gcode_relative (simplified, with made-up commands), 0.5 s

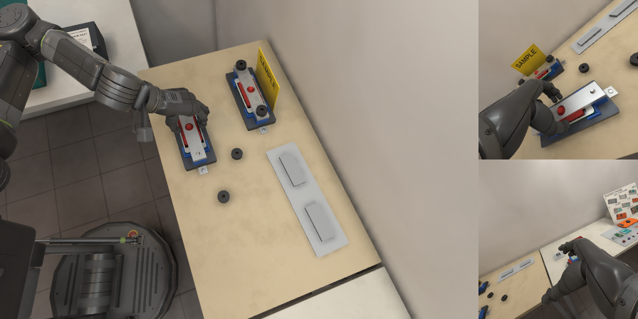R 385 -201 1164, 39 70 -60, 89 -44 7, 96, tips 15 -12 123, 21 106 124, 4 106 125, -13 107 122, -28 104 102. L 430 387 903, 3 1 -100, -95 -31 -3, 47, tips 15 -15 124, 24 -77 125, 7 -77 125, -10 -40 61, -22 -40 56. Camera 525 40 1525, 5 37 -93, 100 -6 3

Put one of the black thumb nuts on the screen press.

T1 G91 G1 X-0.4 Y0.3 Z0.2
T2 G91 G1 X9.3 Y-21.4 Z30.8 A-0.2 B0.5 C0.5 S38.2
T2 M100 (thumb) 0.2 -7.8 -0.7
T2 M100 (index) -0.2 3.5 0.0
T2 M100 (middle) 0.0 4.1 -1.1
T2 M100 (ring) 0.4 0.0 3.9
T2 M100 (little) 1.2 1.5 4.0
